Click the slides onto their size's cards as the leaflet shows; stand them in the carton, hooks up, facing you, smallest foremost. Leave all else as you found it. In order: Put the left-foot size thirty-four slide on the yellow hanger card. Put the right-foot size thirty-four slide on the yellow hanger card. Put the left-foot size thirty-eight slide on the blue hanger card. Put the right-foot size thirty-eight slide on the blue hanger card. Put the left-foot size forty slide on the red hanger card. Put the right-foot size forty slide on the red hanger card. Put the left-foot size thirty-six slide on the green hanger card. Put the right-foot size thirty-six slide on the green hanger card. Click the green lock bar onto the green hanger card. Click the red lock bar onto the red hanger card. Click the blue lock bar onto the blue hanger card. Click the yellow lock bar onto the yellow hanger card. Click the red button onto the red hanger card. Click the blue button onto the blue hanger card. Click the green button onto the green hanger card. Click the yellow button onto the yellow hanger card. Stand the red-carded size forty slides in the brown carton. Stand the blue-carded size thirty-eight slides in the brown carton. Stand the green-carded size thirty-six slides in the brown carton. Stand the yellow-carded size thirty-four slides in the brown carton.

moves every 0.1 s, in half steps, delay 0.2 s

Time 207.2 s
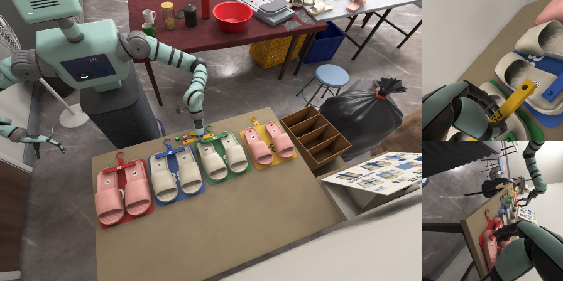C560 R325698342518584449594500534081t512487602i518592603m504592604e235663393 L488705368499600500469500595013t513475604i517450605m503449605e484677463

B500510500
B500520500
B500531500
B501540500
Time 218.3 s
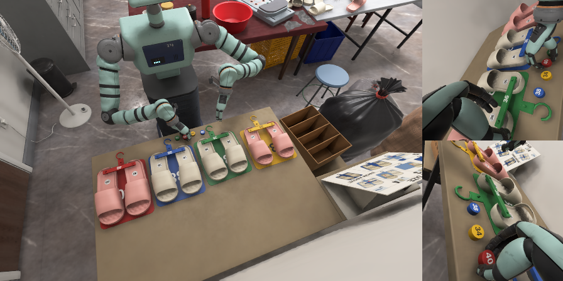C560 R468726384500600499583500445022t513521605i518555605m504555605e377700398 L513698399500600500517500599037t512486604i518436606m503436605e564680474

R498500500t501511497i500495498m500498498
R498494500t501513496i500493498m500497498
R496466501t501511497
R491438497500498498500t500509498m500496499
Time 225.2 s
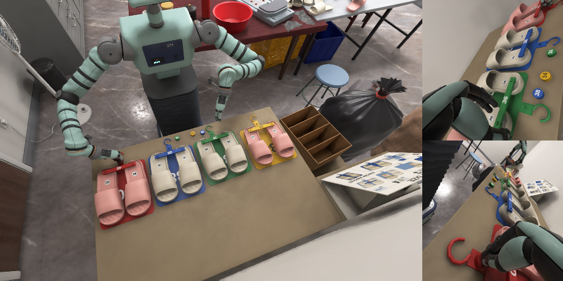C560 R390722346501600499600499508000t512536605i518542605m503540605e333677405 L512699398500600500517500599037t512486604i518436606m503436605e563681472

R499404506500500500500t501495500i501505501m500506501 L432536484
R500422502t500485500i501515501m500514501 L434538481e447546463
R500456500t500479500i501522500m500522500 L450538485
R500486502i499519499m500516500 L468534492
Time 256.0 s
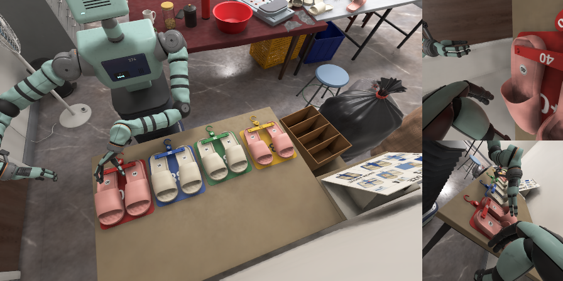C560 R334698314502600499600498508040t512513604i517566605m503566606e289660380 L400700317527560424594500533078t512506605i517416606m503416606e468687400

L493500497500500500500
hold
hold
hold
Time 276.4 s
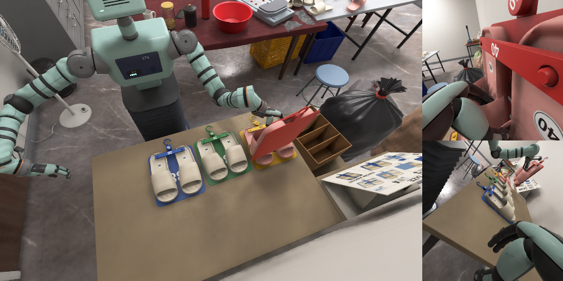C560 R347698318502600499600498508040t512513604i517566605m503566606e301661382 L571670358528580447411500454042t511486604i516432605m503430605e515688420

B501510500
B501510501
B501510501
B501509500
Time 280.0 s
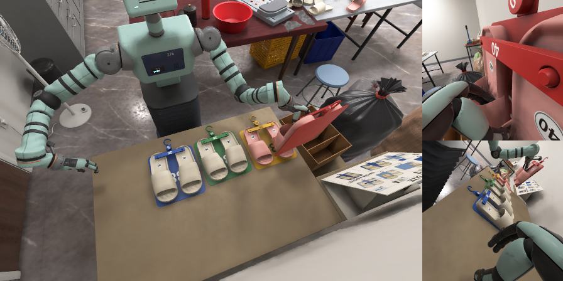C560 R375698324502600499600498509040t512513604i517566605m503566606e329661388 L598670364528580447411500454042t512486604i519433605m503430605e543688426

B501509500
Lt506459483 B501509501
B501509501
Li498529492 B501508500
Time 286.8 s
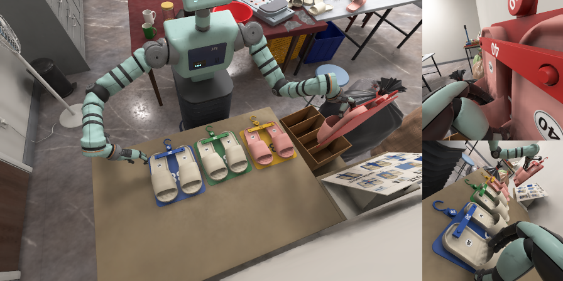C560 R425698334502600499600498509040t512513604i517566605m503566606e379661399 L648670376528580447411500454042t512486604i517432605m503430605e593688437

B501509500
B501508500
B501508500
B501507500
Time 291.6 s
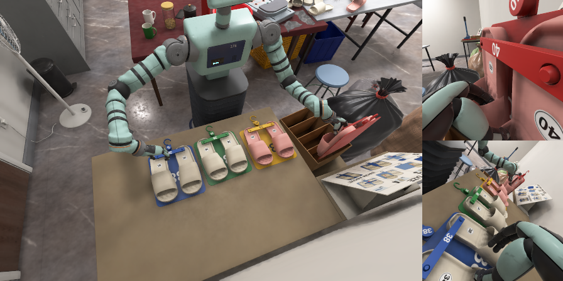C560 R447698339502600499600498509040t512513604i517566605m503566606e401661403 L669717382531575442412501453042t512486604i517432605m502430605e613705466

L503564495e500500498
L504564497
L502564500
L500562500
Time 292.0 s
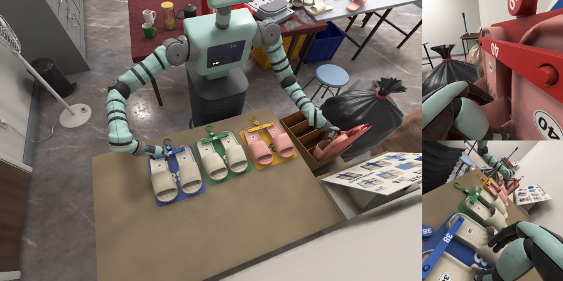C560 R447698339502600499600498509040t512513604i517566605m503566606e401661403 L670733381531575442412501453042t512486604i517432605m502430605e613705467

L500558500
L500552500
L500538502
L498522502
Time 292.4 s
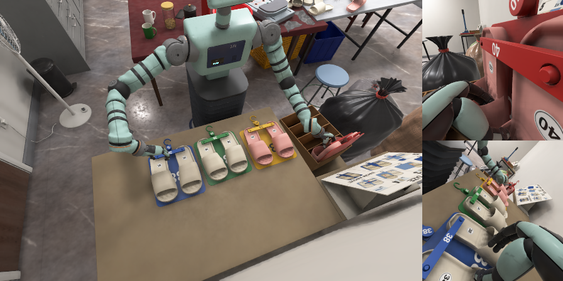C560 R447698339502600499600498509040t512513604i517566605m503566606e401661403 L670748380531575442411501453042t512486604i517432605m502430605e612706465

hold
L501498504
hold
hold
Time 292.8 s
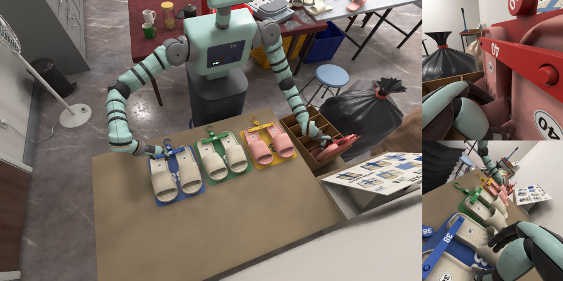C560 R447698339502600499600498509040t512513604i517566605m503566606e401661403 L670752380531575442411501454042t512486604i517432605m502430605e611706463

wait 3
L502498500
hold
L500498502
hold
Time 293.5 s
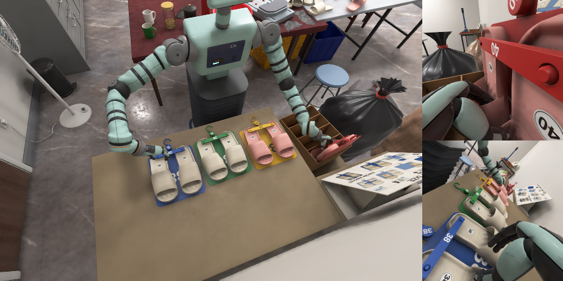C560 R447698339502600499600498509040t512513604i517566605m503566606e401661403 L670752380531575442411501453042t512486604i517432605m502430605e611705463

hold
Lt505460484i501528493m501515497
L500496502t502480495i501514498m500507499
L501494504t499500500i499500500m499500500
Lt500501500i498499500m499499500
Lt500501500i499498500m500499500
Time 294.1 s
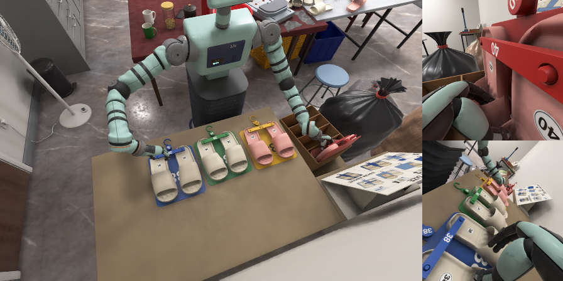C560 R447698339502600499600498509040t512513604i517566605m503566606e401661403 L670753380531575442411501453042t512486604i518432606m503430605e611705463

Lt501501500i500498500m500498500
Lt501502500i500497500m500497500
Lt501511500i501492500m500491500
Lt501509500i501493500m501492500
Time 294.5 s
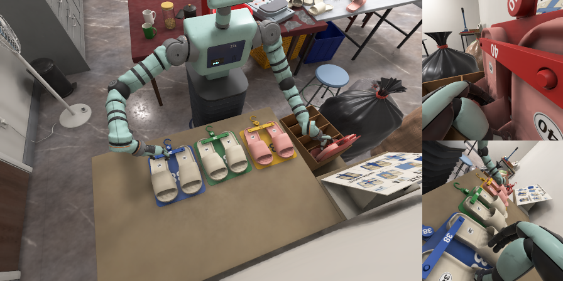C560 R447698339502600499600498509040t512513604i517566605m503566606e401661403 L670752380531575442411501453048t511489604i516430606m502428605e611706464

Lt501505500m501495500
R490496500 L496486509e506500509
R468496492 L488462524i501499500e506508533
R450496485 L481438540t500499500i501501500m500502500
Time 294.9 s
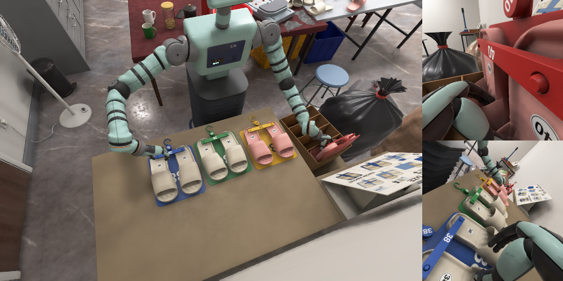C560 R447698339502600499600498509040t512513604i517566605m503566606e401661403 L670752380531575442412501453064t512498604i517423606m503420605e611706464

R444498484 L478418547i500503500m500503500
R455498488 L478408545m500504500
R479496496 L480404538m500504500e495508527
L486402533e498504513
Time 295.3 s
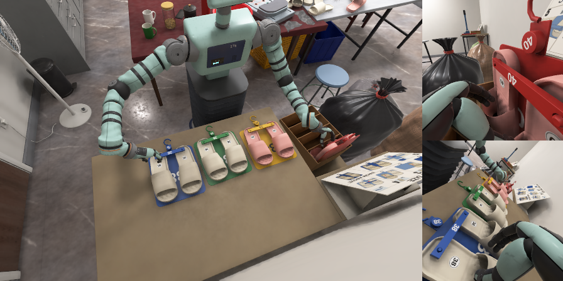C560 R437698336502600499600498509040t512513604i517566605m503566606e402660402 L666740388531575441411501454062t513497604i518423606m503421605e611709474

R500496502 L487400531e496504499
L487398529e494502489
L485396527e492500479
L471406519505508495500t500505500i500495500m500495500
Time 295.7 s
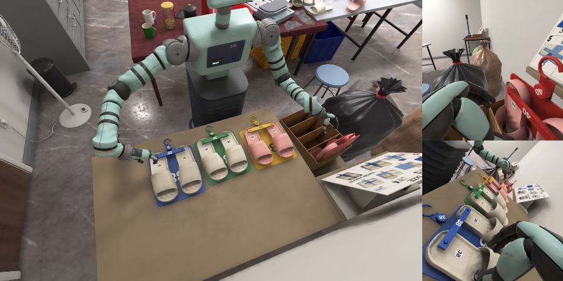C560 R434698335502600499600498509040t512513604i517566605m503566606e402659402 L662719395531575441411501454059t512496604i517425606m503425605e609711478

L448422505512520488500t500511500i500490500m500489500
L429442488517532483500i500490500
L418466474522538478500e508494497
L413484469524542475500e514492499
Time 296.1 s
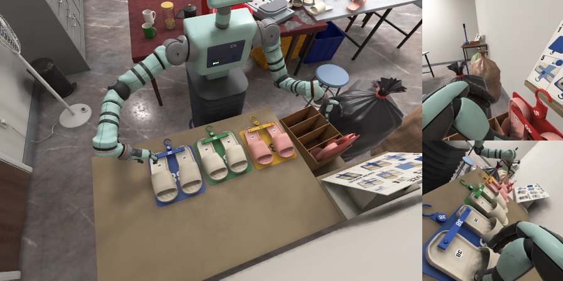C560 R434698335502600499600498509040t512513604i517566605m503566606e402659402 L655699399530576442408506460068t512501605i517420606m503421606e607711474

L411490467524544477500e513492496
L411490467526544477500e514490487
L410488465526546477500e513486479
L410488465524546477500e511484474
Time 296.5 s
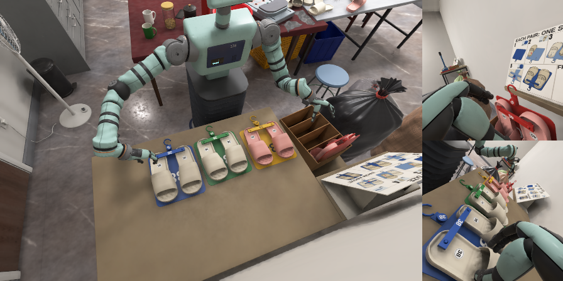C560 R434698335502600499600498509040t512513604i517566605m503566606e402659402 L636694392527581447404527492080t512507604i517414605m503414605e609710474

L410488465524546477500e510484466
L411488467524546477500e507482460
L411490467524544477500e502480455
L410488465524544477500e499476449
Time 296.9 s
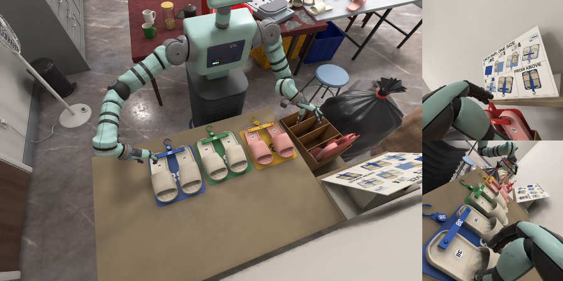C560 R434698335502600499600498509040t512513604i517566605m503566606e402659402 L617692384526585455415542530080t512507604i517414605m503414605e611707468

L408490466524546477500e496474446
L408492466522546476500e496472446
L406494466520546474500e496468444
L406496466518546474500e496464444
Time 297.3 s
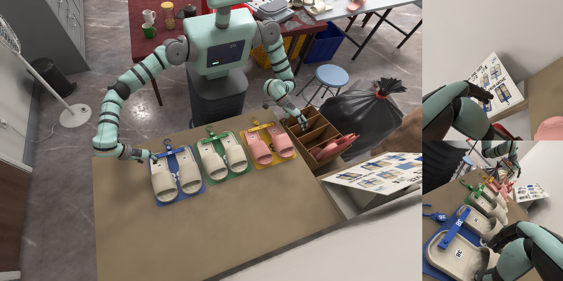C560 R434698335502600499600498509040t512513604i517566605m503566606e402659402 L597691377529588463439547563080t512507604i517414605m503414605e611702457

L405498468515546473500e496460444
L405502468511548472500
L407506468509548470500
L407510468505548471500
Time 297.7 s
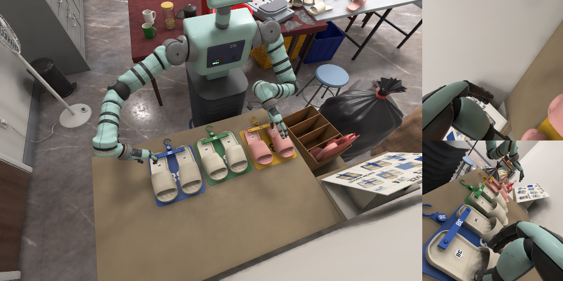C560 R434698335502600499600498509040t512513604i517566605m503566606e402659402 L576690369535586464474546585080t512507604i517414605m503414605e609695445

L405512470503548471500e490446447
L407512470503548469500e484442446
L407510468503548469500e477444449
L407510470503548471500e469444451
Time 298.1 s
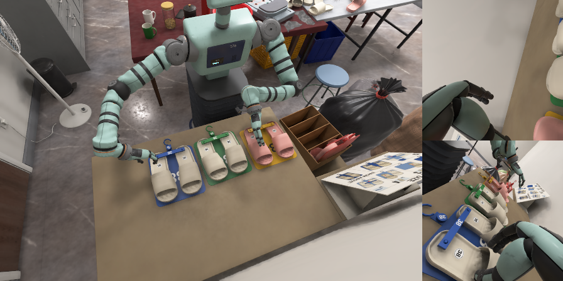C560 R434698335502600499600498509040t512513604i517566605m503566606e402659402 L556693361541579455516543589080t512507604i517414605m503414605e607685434

L409512470503548471500e465444453
L409512470503548471500e457444455
L409510470505548471500
L409510470505548469500
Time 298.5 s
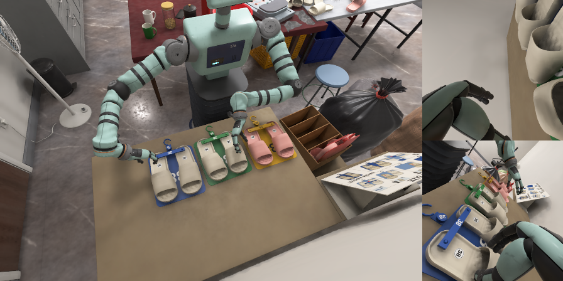C560 R434698335502600499600498509040t512513604i517566605m503566606e402659402 L536696353541570442554532578080t512507604i517414605m503414605e600674423

L409510470503548469500
L413508471503546473500e432444472
L422506475502542475500e433448478
L444502482501530482500
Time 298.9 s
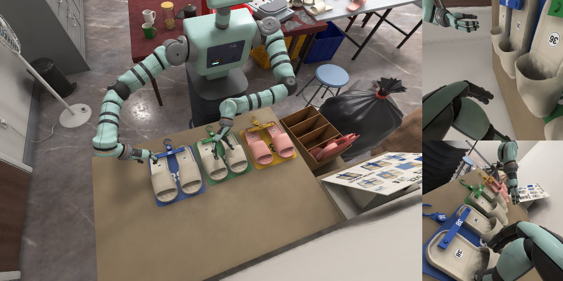C560 R434698335502600499600498509040t512513604i517566605m503566606e402659402 L515699345535563431583513554080t512507604i517414605m503414605e588663415

L474500492501516492500
L494496499
hold
hold
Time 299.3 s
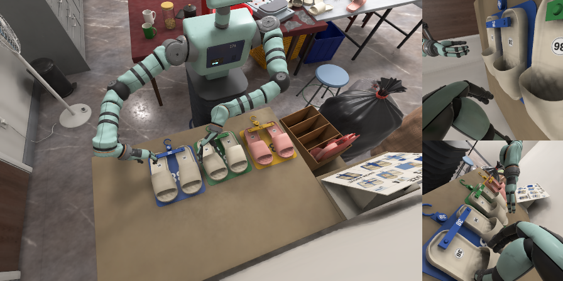C560 R434698335502600499600498509040t512513604i517566605m503566606e402659402 L503701341528559425594500535080t512507604i517414605m503414605e577655412

L501496504
hold
B498493500
B494481500
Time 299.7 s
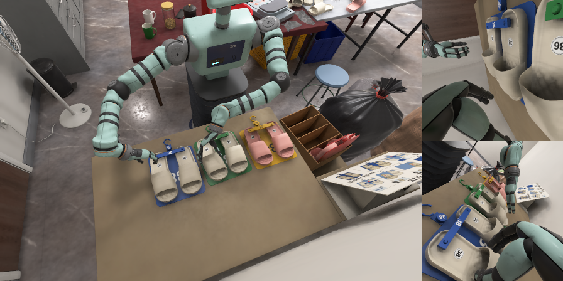C560 R434698335502600499600498509040t512513604i517566605m503566606e402659402 L503700341527560425594500534080t512507604i517414605m503414605e577655412

B490468500
B487457499
B484449499
B483446499
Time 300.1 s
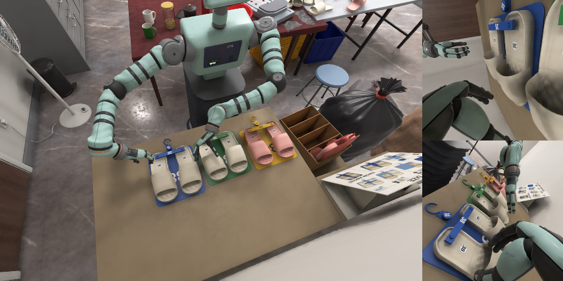C560 R428697334501600499600499509040t512513604i517566605m503566606e394659402 L496700341527560424594501534080t512507604i517414605m503414605e569655412

B484447499
B485453499
B488462499
B492475500
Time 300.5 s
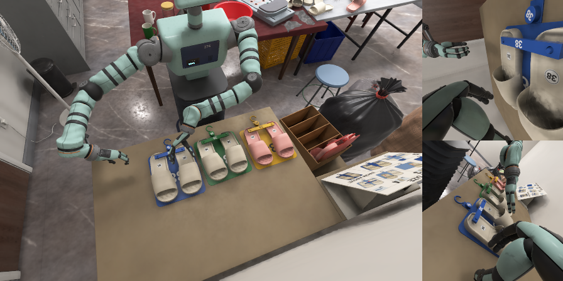C560 R401698334502600499600498509040t512513604i517566605m503566606e370659401 L469700340527559424594500534080t512507604i517414605m503414605e545655410

B497489500
hold
hold
hold
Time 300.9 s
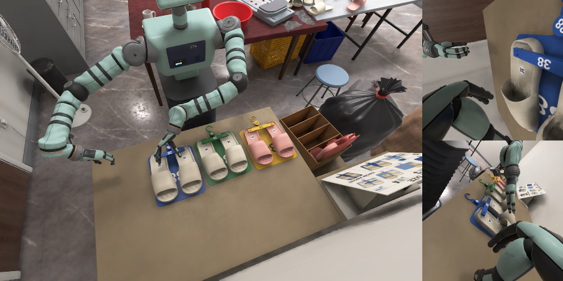C560 R388698333502600499600498509040t512513604i517566605m503566606e357659401 L457700339527559424594500534080t512507604i517414605m503414605e534655410

hold
hold
hold
hold
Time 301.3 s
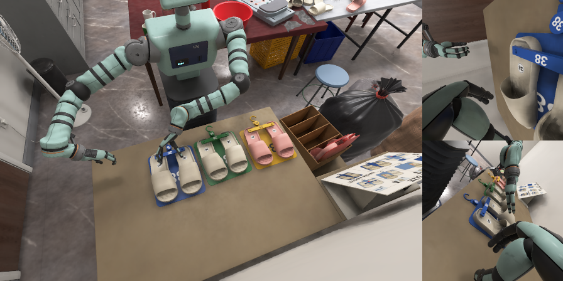C560 R390698333502600499600498509040t512513604i517566605m503566606e357659401 L458700339527560424594500534080t512507604i517414605m503414605e533655410

hold
hold
L501524504
L499554504
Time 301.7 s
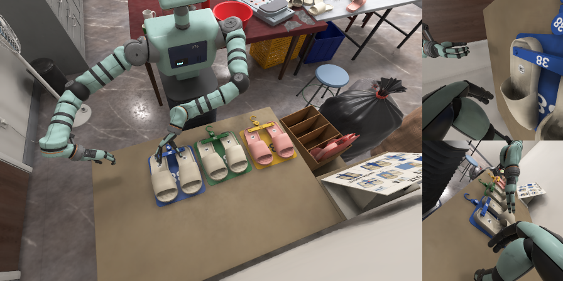C560 R390698333502600499600498509040t512513604i517566605m503566606e357659401 L458700339527560424594500534080t512507604i517414605m503414605e533655410

L501568496
L508570486
L511554480
L512532476
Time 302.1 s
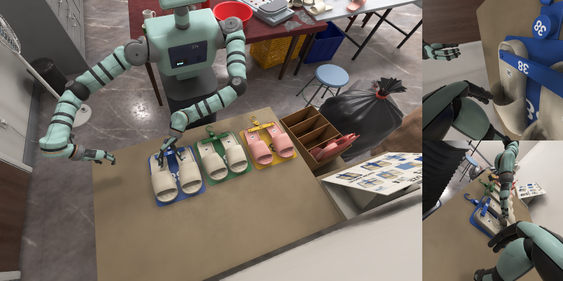C560 R389698333502600499600498509040t512513604i517566605m503566606e358659401 L458711338527560425594500534080t512507604i517414605m503414605e531662411

L509512484
hold
hold
Lt500497500i500501500m500502500
